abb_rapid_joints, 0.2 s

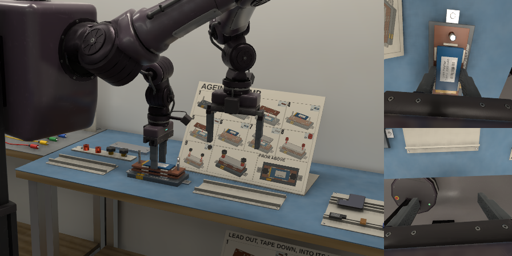R joints -31 127 28 122 -65 22 127, 410 -298 202, 0 0 -100, 31 -95 0, 110. L joints 96 9 -118 85 -64 8 -88, 482 13 50, 0 0 -100, -96 -26 0, 43. Torso joints 731. Base. Camera -566 -924 549, 76 59 -27, 62 -78 4
T_ROB_R: MoveAbsJ [-30.8,127.3,28.0,121.7,-65.2,21.6,127.2], vmax, fine, tool0;
T_ROB_R: g_MoveTo 110.0;
T_ROB_L: MoveAbsJ [96.2,8.7,-117.6,84.6,-63.7,8.2,-88.2], vmax, fine, tool0;
T_ROB_L: g_MoveTo 43.2;
Set_torso [731.1];
Set_base [0.0,0.0,0.0];

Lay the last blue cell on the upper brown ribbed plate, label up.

T_ROB_R: MoveAbsJ [-30.9,127.4,28.0,121.6,-65.1,21.6,127.2], vmax, fine, tool0;
T_ROB_L: MoveAbsJ [96.0,8.4,-117.8,84.1,-63.6,8.2,-88.4], vmax, fine, tool0;
T_ROB_L: g_MoveTo 54.2;
Set_base [0.2,0.3,0.0];
